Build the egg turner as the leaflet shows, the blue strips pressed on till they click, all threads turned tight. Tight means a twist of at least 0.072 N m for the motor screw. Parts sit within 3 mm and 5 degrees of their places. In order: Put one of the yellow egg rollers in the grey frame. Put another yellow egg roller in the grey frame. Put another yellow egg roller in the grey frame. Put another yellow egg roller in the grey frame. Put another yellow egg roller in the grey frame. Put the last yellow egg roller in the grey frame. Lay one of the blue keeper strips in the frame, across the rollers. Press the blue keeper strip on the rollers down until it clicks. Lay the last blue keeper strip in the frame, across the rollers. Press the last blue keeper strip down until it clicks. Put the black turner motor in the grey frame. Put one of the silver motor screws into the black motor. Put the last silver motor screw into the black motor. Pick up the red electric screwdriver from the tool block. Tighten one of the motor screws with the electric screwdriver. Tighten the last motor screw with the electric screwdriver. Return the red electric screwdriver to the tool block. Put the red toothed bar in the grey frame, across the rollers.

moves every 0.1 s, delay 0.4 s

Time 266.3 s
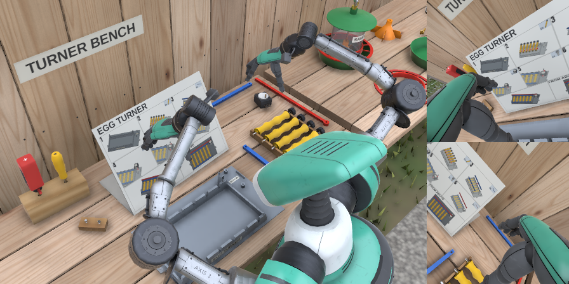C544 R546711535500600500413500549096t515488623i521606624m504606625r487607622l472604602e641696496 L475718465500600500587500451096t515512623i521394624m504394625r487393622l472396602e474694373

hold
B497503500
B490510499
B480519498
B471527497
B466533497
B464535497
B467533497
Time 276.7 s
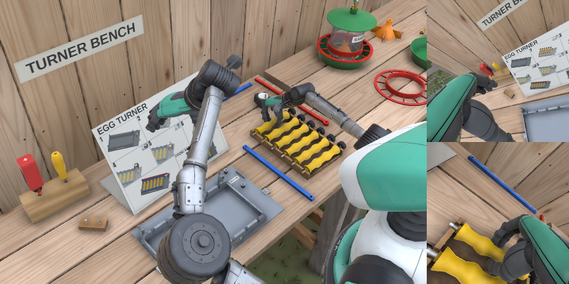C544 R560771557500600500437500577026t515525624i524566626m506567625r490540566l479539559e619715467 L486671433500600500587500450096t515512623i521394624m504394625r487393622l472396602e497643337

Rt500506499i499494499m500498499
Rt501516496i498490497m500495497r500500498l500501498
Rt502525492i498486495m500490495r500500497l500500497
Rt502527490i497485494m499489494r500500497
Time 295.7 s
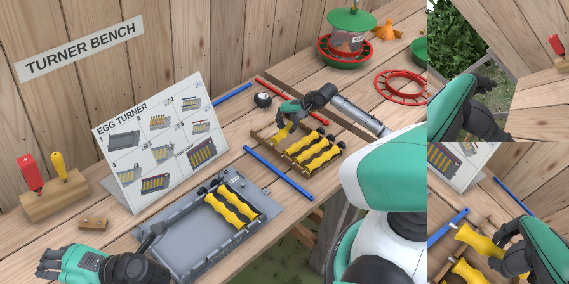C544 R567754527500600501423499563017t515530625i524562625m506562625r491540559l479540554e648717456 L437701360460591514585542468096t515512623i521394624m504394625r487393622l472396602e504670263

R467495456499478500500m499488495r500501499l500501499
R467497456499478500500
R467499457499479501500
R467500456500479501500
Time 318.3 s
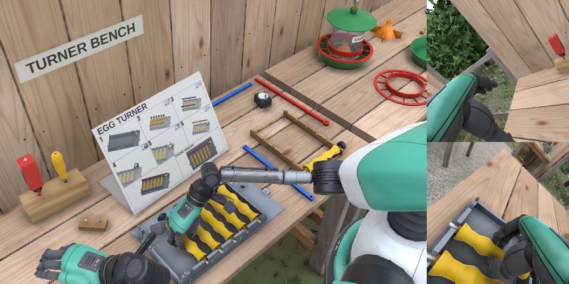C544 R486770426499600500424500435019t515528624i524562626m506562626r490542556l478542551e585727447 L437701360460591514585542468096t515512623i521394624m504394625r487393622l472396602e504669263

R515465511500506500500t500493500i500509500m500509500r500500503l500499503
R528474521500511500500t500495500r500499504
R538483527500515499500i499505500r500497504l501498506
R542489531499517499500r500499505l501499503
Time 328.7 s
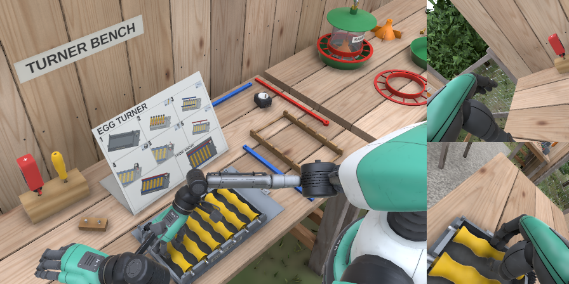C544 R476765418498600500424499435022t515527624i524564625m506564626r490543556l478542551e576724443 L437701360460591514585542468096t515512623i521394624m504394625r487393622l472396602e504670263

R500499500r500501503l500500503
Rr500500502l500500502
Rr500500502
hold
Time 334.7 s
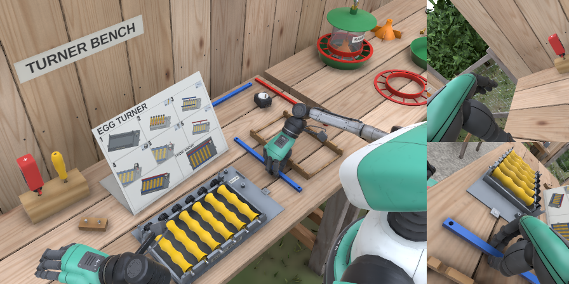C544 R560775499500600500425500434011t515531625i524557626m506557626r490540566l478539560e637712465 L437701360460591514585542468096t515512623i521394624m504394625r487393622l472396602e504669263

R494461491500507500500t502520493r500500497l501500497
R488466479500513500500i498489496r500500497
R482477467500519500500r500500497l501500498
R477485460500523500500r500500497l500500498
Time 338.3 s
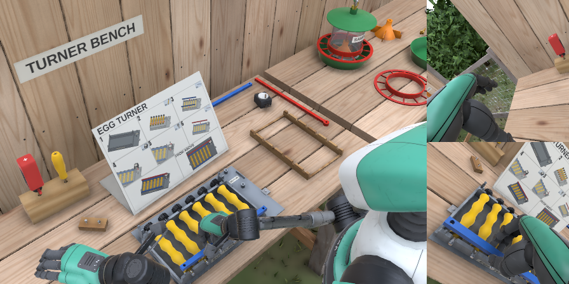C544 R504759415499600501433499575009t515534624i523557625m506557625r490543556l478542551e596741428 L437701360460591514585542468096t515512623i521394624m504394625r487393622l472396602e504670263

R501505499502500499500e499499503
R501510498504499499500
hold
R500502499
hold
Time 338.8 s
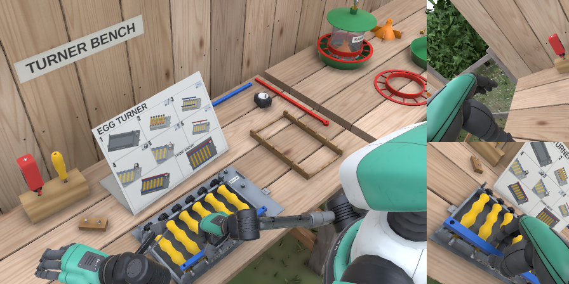C544 R504760415499600501433498575009t515534624i523557625m506557625r490543556l478542551e596740428 L437701360460591514585542468096t515512623i521394624m504394625r487393622l472396602e504670263

hold
R500504500
R500509500
R501511501499500499500
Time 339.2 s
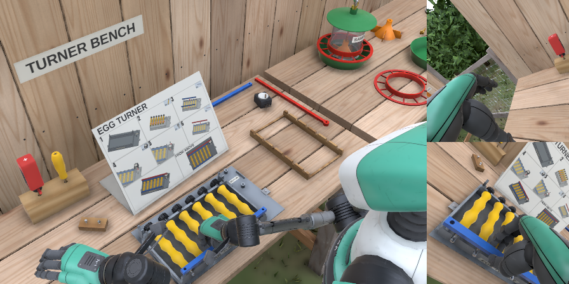C544 R504762415499600504433497574009t515534624i523557625m506557625r490543556l478542551e596741428 L437701360460591514585542468096t515512623i521394624m504394625r487393622l472396602e504670263

R501510501
R500506500500500500500
hold
hold
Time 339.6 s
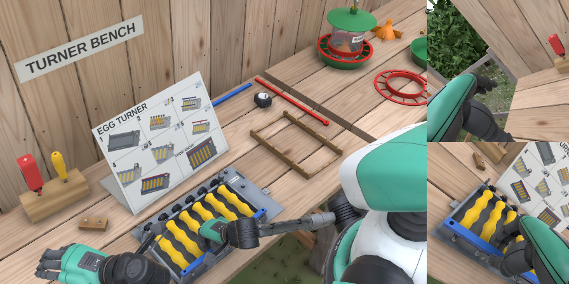C544 R504765415499600504433497574009t515534624i523557625m506557625r490543556l478542551e596741428 L437701360460591514585542468096t515512623i521394624m504394625r487393622l472396602e504670263

hold
Rt501510497i499495498m500495498
Rt500501500i500500501m500500501
Rt500499500i500501500m500501500
Rt500499500i500502500m500502500
Rt500498499i500502499m500502499
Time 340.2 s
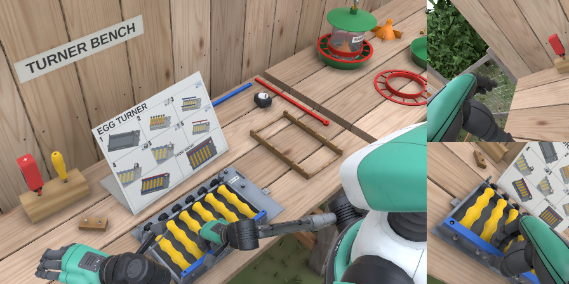C544 R504766415500600503433497574009t515533624i523557625m505557625r490543556l478542551e597741428 L437701360460591514585542468096t515512623i521394624m504394625r487393622l472396602e504670263

Rt500498500i500503500m500503500
Rt500495500i500509500m500506500r500498504l500499503
Ri501510500m500506500
Rt500498500i501509500r500498507l501498506
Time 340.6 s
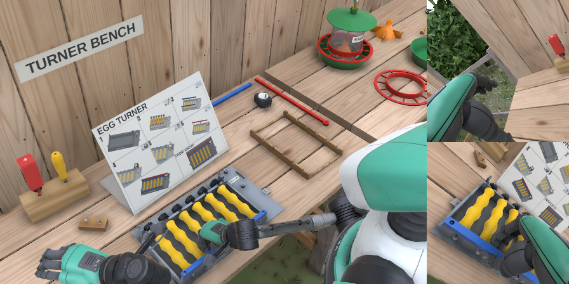C544 R504767415500600503433497574012t515531624i523558625m506559625r490543556l478542551e597741428 L437701360460591514585542468096t515512623i521394624m504394625r487393622l472396602e504670263

R500500500i500502500r500500504l500499503
Ri500498500r500500504l500500503
Rl500500502
R500497500r500500502
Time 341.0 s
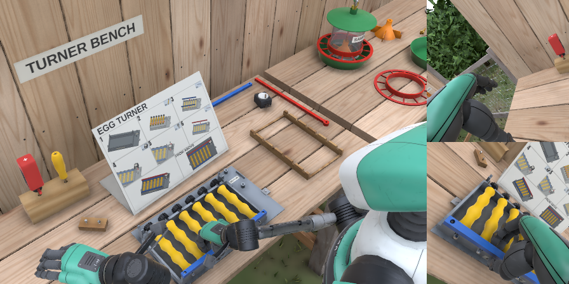C544 R504767415500600503433498574025t515526624i524567625m506565625r490541559l478541554e597741428 L437701360460591514585542468096t515512623i521394624m504394625r487393622l472396602e504670263

R500492500r500500502
R503490503l501500501
R507491507499500500500r500499501
R512495511
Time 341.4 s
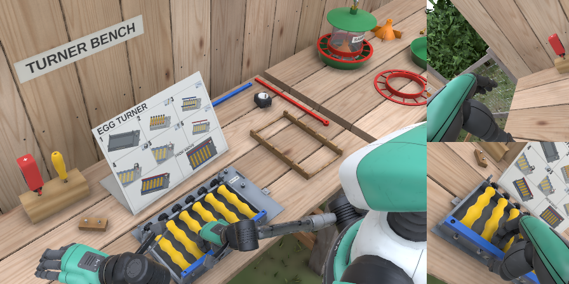C544 R504767415500600503433498574025t515527624i524567625m506566625r490541564l478540558e597741428 L437701360460591514585542468096t515512623i521394624m504394625r487393622l472396602e504670263

R515497514498501500500l500499501
R517499515498501499500
R516500515498501499500
R512504511
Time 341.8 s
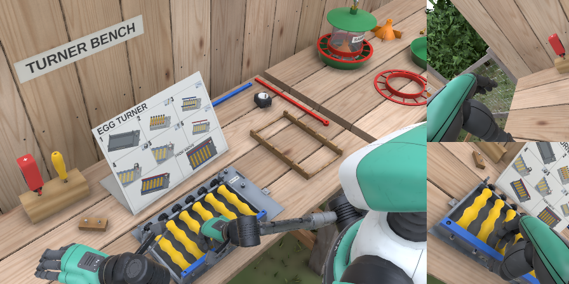C544 R506764416500600503433498574024t515527624i524566625m506566625r490541566l479540559e598741429 L437701360460591514585542468096t515512623i521394624m504394625r487393622l472396602e504670263

R506508505
R502508501
R500504500
hold
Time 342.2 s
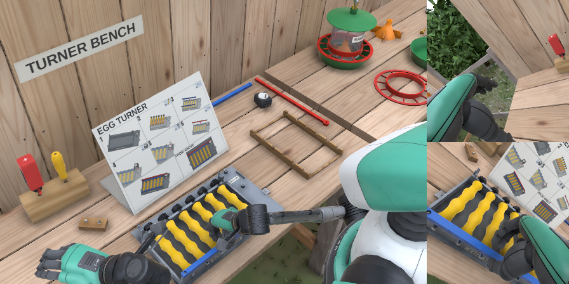C544 R513763423500600500434501575024t515527624i524566625m506566625r490540566l478539560e606741433 L437701360460591514585542468096t515512623i521394624m504394625r487393622l472396602e504670263

hold
Rt500502500i500499500m501499500
Rt500504500i500497500m501496500
Ri500497500
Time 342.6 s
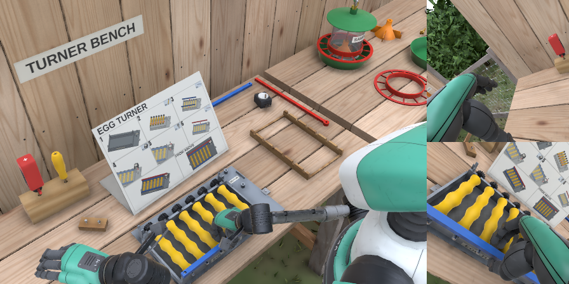C544 R514766423501600500434501575024t515527624i524566625m506566625r490540566l478539560e608741433 L437701360460591514585542468096t515512623i521394624m504394625r487393622l472396602e504670263

Rt500504500i500496500m500496500
Rt500503500i500496500m500496500
Rt500503500i500496500m500496500
Rt500499500i500496500m500496500
Ri500496500m500496500
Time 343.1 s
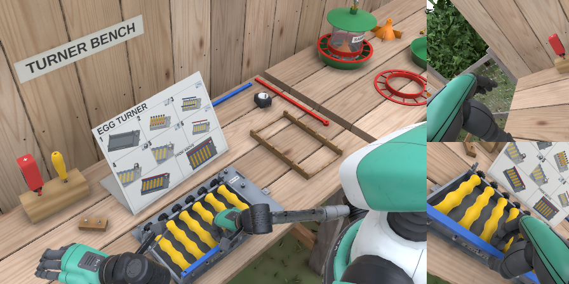C544 R514766423501600500434501575017t515531624i524563625m507562625r490540566l478539560e608741433 L437701360460591514585542468096t515512623i521394624m504394625r487393622l472396602e504670263

Ri500496500m500501500
hold
Rt501508498i499498499m499497498l501500499
Rt502515495i498495497m499492497r500500497l501500497
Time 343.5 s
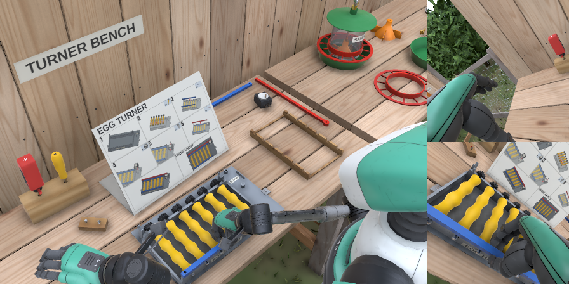C544 R514766423501600500434501575013t515531624i524558625m507558625r490540566l478539560e608741433 L437701360460591514585542468096t515512623i521394624m504394625r487393622l472396602e504670263

Rt502520493i498492496m499490496
Ri498491497r500500497l501500497
Rt502517494r500500497l501501497
Ri499491497
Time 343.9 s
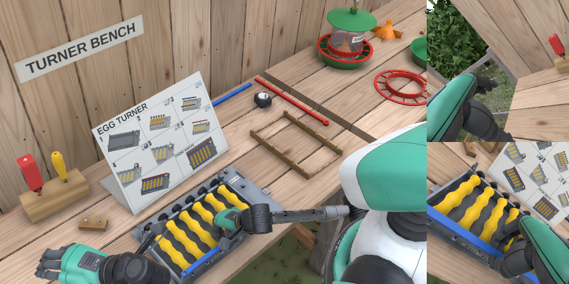C544 R514766423501600500434501575010t515532624i523557625m506557624r490540565l479539559e608741433 L437701360460591514585542468096t515512623i521394624m504394625r487393622l472396602e504670263

Rr500500497l500500498
Rr500500497l500500498
hold
R500501500t502522492i498490496m500489495r500501498l500501498
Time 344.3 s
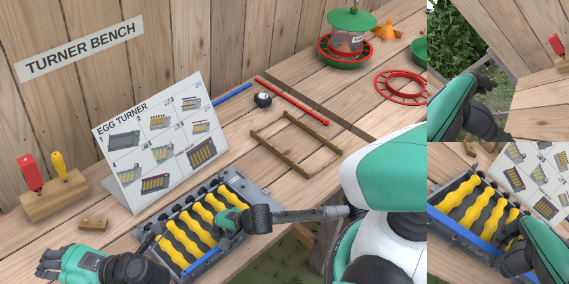C544 R514766423501600500434501575009t515533623i523557625m506557624r490540561l479540555e608741433 L437701360460591514585542468096t515512623i521394624m504394625r487393622l472396602e504670263

R500506500t504534484i497484492m499484491e501499503
R500511500t504537481i496482491m499482490l500501499
R501517500t505538481i496482492r499501499l500501499
R501521500t506539480
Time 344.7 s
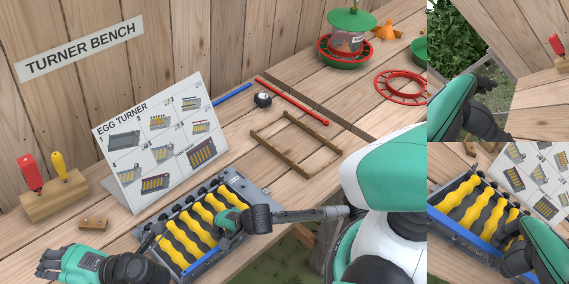C544 R514766423501600500434501575009t515533624i524557625m506557624r490540558l479540553e608741433 L437701360460591514585542468096t515512623i521394624m504394625r487393622l472396602e504670263

R501520500r500501499l500501499
R501519500
hold
Rm500484492r499501499
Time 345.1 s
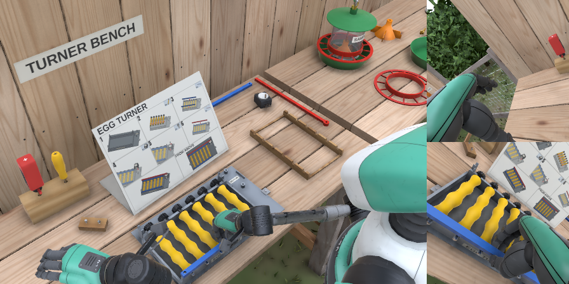C544 R514767423499600500434499575008t514533624i521556624m505555623r490541557l478541551e608741434 L438700359460590515585543469096t515512623i521394624m504394625r487393622l472396602e504670263

hold
R501516499
R501506499
R501496499
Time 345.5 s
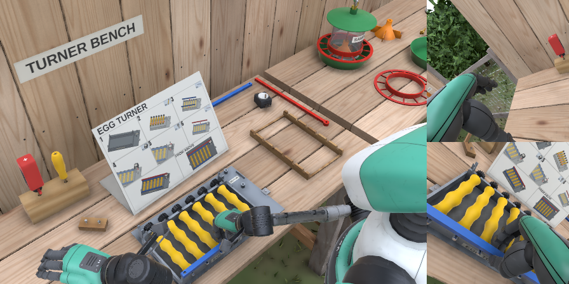C544 R514767424499600500434499575007t515532624i521555624m505555622r490542556l478542551e608741434 L438700360460590515585543469096t515512623i521394624m504394625r487393622l472396602e504670263

R501495500
hold
hold
R501496500
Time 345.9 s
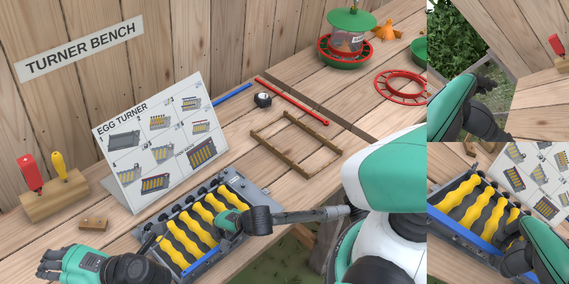C544 R514767423501600500434501575008t515533624i521556624m504556623r489542556l478542551e608741434 L437701360460591514585542468096t515512623i521394624m504394625r487393622l472396602e504670263

Rt504530487i499486494m501486493
R500497500t501511497i500495498m501495498
Rt500499500i500501500m501500500
R501498499i499502500m500501500
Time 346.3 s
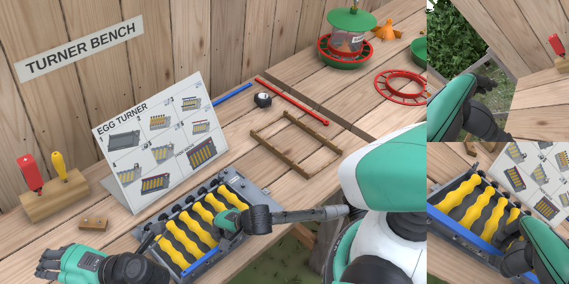C544 R514767423501600500433501575008t515533624i522556625m504556624r489542556l478542551e608741434 L437701360460591514585542469096t515512623i521394624m504394625r487393622l472396602e504670263

R501496499t500499500i499502500m499502500
R501487500t500499500i499502500m499502500
R500476500t500495500i500505500m500505500r500499501l500499501
R500471500t500494500i501508500m502509500r501497503
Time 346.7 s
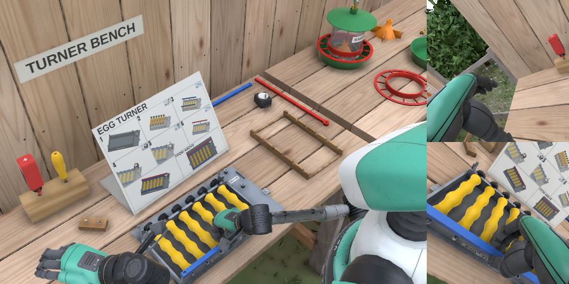C544 R514766424501600500434500575011t515531624i522557625m504557624r489542556l478542551e608741434 L437701360460591514585542468096t515512623i521394624m504394625r487393622l472396602e504670263

R500473500i502508501r500498506l501498505
R500483500t500498500m502505501r500499505l501499504e492497503
Ri501502500l501499506
Rm501501501r500500502
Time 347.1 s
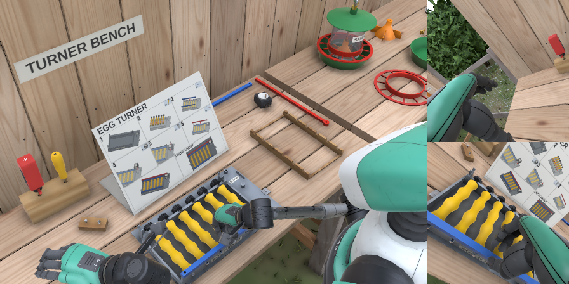C544 R514759423500600500434500575018t515528624i521562625m503561624r490542556l478541551e606741434 L437701360460591514585542468096t515512623i521394624m504394625r487393622l472396602e504670263

Rr500500502l500499504
Rr500500502l500500502
Rr500500502 B502493503
Rr500500502 B505481509
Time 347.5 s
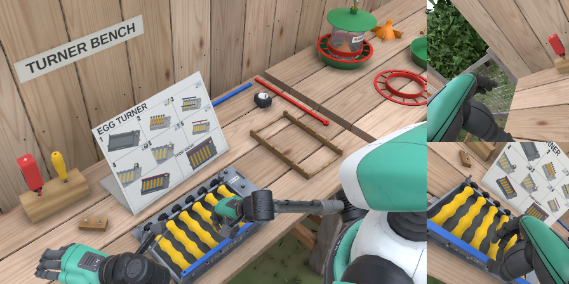C544 R514753423501600500434501575028t515525624i523568625m506568625r490540562l479539558e603740434 L437701360460591514585542468096t515512623i521394624m504394625r487393622l472396602e504670263

B510467515
B513455519
B516447523
B517443525
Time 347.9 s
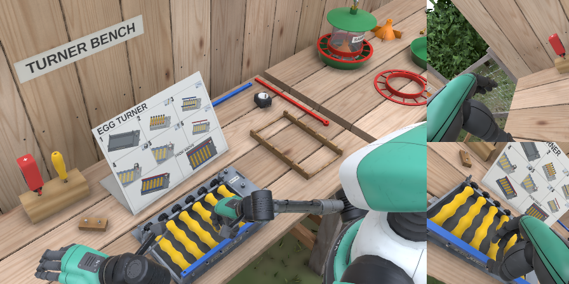C544 R514753424501600500433500574029t515525624i523568625m506568626r490540565l478539560e603740435 L437701360460591515585542469096t515512623i521394624m504394625r487393622l472396602e505670264

B517443526
B516446525
B515452522
B512460518
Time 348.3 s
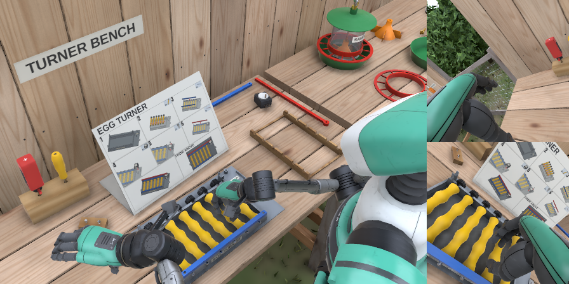C544 R515753443501600500428501569029t515525624i523568625m506568626r490540566l478539560e602740461 L443700374459591511587542475096t515512623i521394624m504394625r487393622l472396602e518670282

B508472512
B504486506
hold
hold
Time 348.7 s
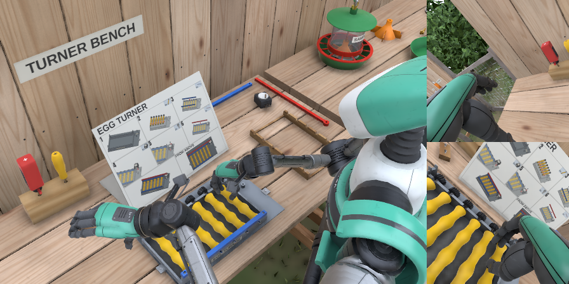C544 R515753458501600500424501565028t515525624i523568625m506568626r490540566l478539560e601740479 L447700385458591509588542480096t515512623i521394624m504394625r487393622l472396602e526670296

hold
hold
hold
hold
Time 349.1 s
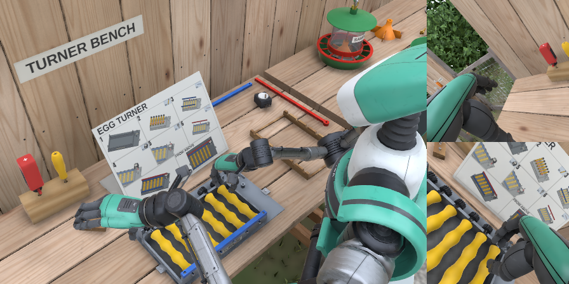C544 R514754462501600500423501564028t515525624i523568625m506568626r490540566l478539560e600740487 L448701388458591508589542482096t515512623i521394624m504394625r487393622l472396602e529670302

hold
R500499498
hold
hold
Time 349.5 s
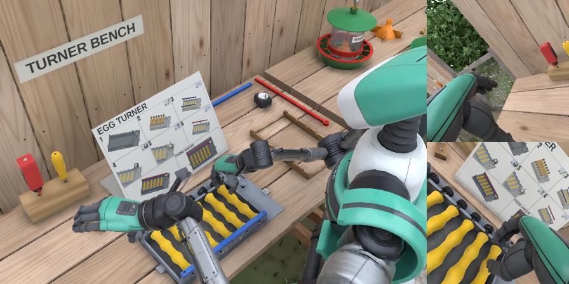C544 R514754462501600500423501564028t515525624i523568625m506568626r490540566l478539560e600740487 L448701388458591508589542482096t515512623i521394624m504394625r487393622l472396602e529670302

R504499515
R510497537500501500500
R514495551500502500500
R515495555500503500500
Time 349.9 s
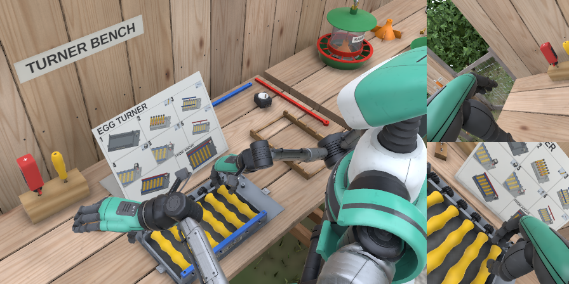C544 R514753462501600500423501564028t515525624i523568625m506568626r490540566l478539560e600740487 L448701387458591508589542482096t515512623i521394624m504394625r487393622l472396602e530670302

R514496555
R512496554500502500500e526487525
R510496554500502500500
R509497555500502500500
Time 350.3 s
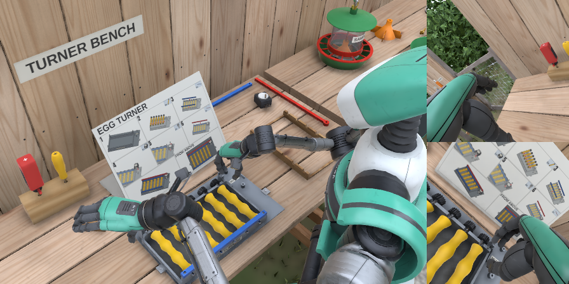C544 R518752478501600500424501565028t515525624i523568625m506568626r490540566l478539560e607738493 L448701387458591508589542482096t515512623i521394624m504394625r487393622l472396602e530670302

R508498555501502500500
R507499555501502500500
R505500556500503500500
R503501556
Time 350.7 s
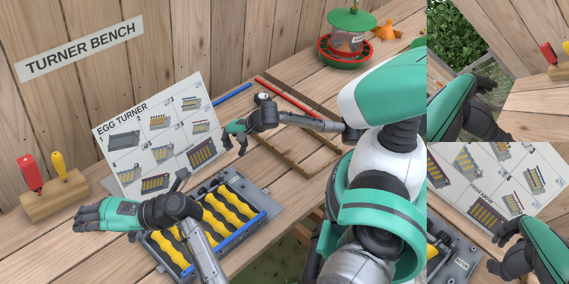C544 R523750501500600499426501567028t515525624i523568625m506568626r490540566l478539560e618733504 L448701387458591508589542482096t515512623i521394624m504394625r487393622l472396602e530670302

R500501555501502500500
R498502555501502500500
R496503555501502500500
R494505555501502500500
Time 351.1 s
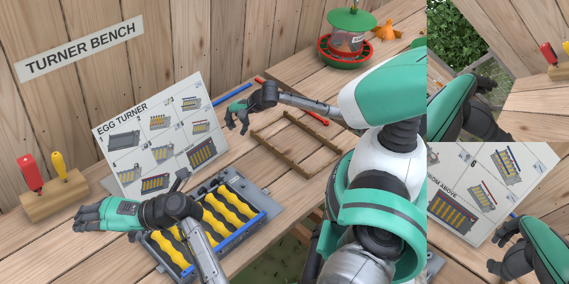C544 R526750526500600499428501570028t515525624i523568625m506568626r490540566l478539560e624728510 L448701387458591508589542482096t515512623i521394624m504394625r487393622l472396602e530670302

R491506554
R489507553500502501500
R489507553
R488507553501502500500
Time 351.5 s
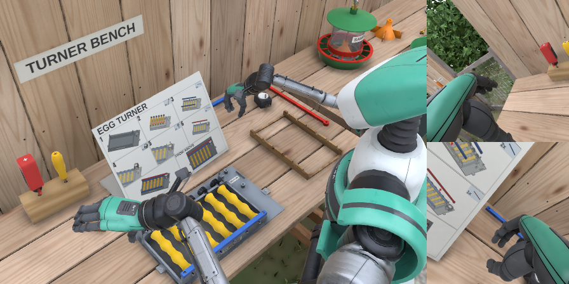C544 R524751550501600500430501571028t515525624i523568625m506568626r490540566l478539560e623724514 L448701387458591508589542482096t515512623i521394624m504394625r487393622l472396602e530670302

R488507553
R487508553501501500500
R489515544501501500500
R492526529
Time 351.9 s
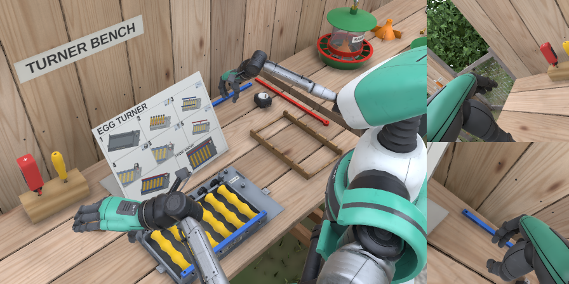C544 R520754574500600499432501573028t515525624i523568625m506568626r490540566l478539560e613720518 L448701387458591508589542482096t515512623i521394624m504394625r487393622l472396602e530670302

R496524515502501500500
R498511505
hold
hold
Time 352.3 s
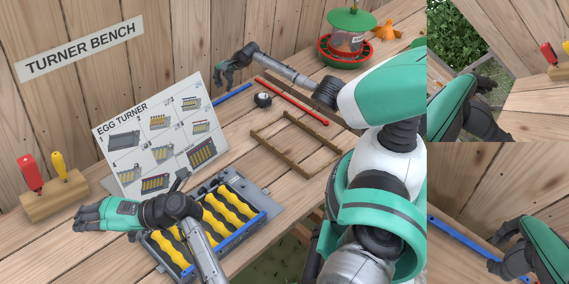C544 R516759594500600499433501575028t515525624i523568625m506568626r490540566l478539560e596712521 L448701387458591508589542482096t515512623i521394624m504394625r487393622l472396602e530670302

R500502500
R499511500
R498519500
R498521500
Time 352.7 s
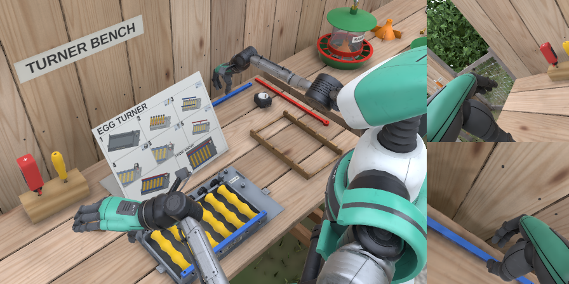C544 R515764597500600500434500575028t515525624i523568625m506568626r490540566l478539560e591710520 L448701387458591508589542482096t515512623i521394624m504394625r487393622l472396602e529670302

R498519500
R500516500
R500511500
hold
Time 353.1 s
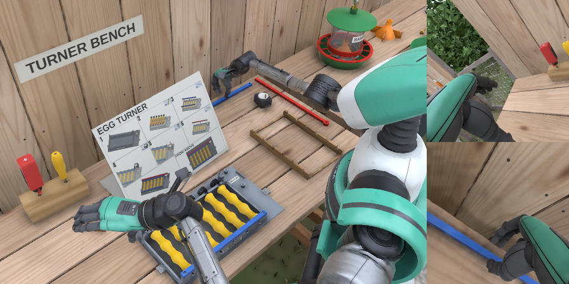C544 R514771597500600500434500575028t515525624i523568625m506568626r490540566l478539560e588709519 L448701387458591508589542482096t515512623i521394624m504394625r487393622l472396602e529670302

R500501500
Rt500501500
hold
hold
